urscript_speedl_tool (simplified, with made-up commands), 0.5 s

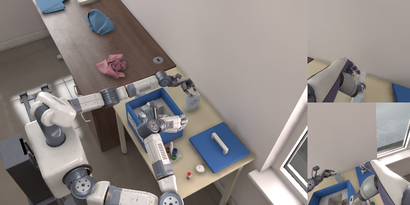R 80 1195 901, 4 66 75, 100 0 -4, 96, tips 15 -12 123, 21 106 124, 4 106 125, -13 107 122, -28 104 102. L 221 1398 1240, 61 71 -36, -51 0 -86, 20, tips 15 -23 125, 15 -71 126, 6 -44 74, -10 -40 66, -21 -40 59. Base. Camera 1557, -1 77 64, 100 1 0

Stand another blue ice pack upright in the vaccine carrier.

right: speedl(in_tool([0.000, 0.000, 0.000, 0.00, 0.00, 0.00]), a=5)
right: rq_move(0)
right: set_thumb([0.000, 0.000, 0.000])
right: set_index([0.000, 0.000, 0.000])
right: set_middle([0.000, 0.000, 0.000])
right: set_ring([0.000, 0.000, 0.000])
right: set_little([0.000, 0.000, 0.000])
left: speedl(in_tool([-0.008, 0.000, 0.015, 0.00, 0.00, 0.00]), a=5)
left: rq_move(255)
left: set_thumb([-0.001, -0.015, 0.000])
left: set_index([0.002, 0.020, 0.000])
left: set_middle([0.000, 0.000, 0.000])
left: set_ring([0.000, 0.000, 0.000])
left: set_little([0.000, 0.000, 0.000])
set_base([0.000, 0.000, 0.000])
